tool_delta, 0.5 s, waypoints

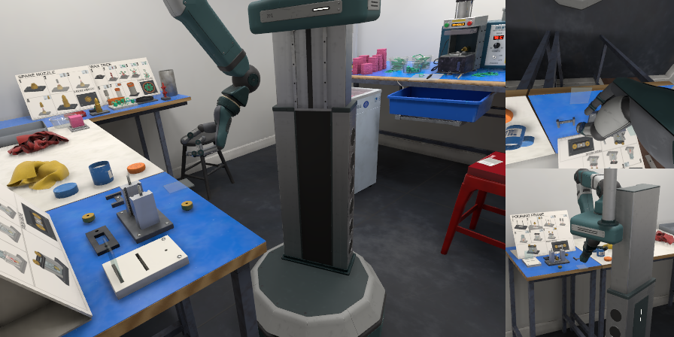R -199 265 812, -97 23 -12, 26 85 -47, 9, tips 15 30 124, 15 63 126, 7 43 74. Base. Camera 1164, -4 39 92, 99 10 0

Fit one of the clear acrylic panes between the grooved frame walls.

R508507495502470457501t500500500i500500500m500500500 B500500500
